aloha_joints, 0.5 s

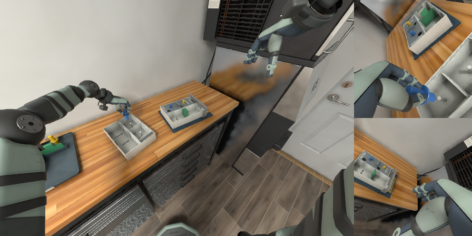R joints 170 -11 -54 76 -78 -46 34, 444 -286 1457, 0 1 -100, 100 0 0, 81, tips 13 -10 103, 18 89 104, 3 90 105, -11 90 102. L joints 122 16 10 53 -24 -49 -42, 660 198 1158, -2 0 -100, -62 78 1, 8, tips 13 -29 104, 18 -49 105, 3 -50 106, -11 -44 103. Torso joints 840. Base. Head -8 43. Camera 136 -12 1579, 72 -10 -68, -14 -99 0
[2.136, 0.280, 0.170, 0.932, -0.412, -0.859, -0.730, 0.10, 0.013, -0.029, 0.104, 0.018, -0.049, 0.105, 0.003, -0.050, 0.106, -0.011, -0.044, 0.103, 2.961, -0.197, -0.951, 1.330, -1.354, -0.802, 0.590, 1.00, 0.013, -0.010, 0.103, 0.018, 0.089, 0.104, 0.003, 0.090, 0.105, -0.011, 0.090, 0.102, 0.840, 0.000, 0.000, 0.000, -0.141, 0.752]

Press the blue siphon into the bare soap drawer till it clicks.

[2.082, 0.270, 0.176, 0.908, -0.409, -0.823, -0.735, 0.00, 0.014, -0.042, 0.100, 0.017, -0.041, 0.102, 0.003, -0.044, 0.103, -0.011, -0.044, 0.103, 2.962, -0.197, -0.951, 1.330, -1.355, -0.803, 0.590, 1.00, 0.013, -0.010, 0.103, 0.018, 0.089, 0.104, 0.003, 0.090, 0.105, -0.011, 0.090, 0.102, 0.840, 0.000, 0.000, 0.000, -0.140, 0.752]
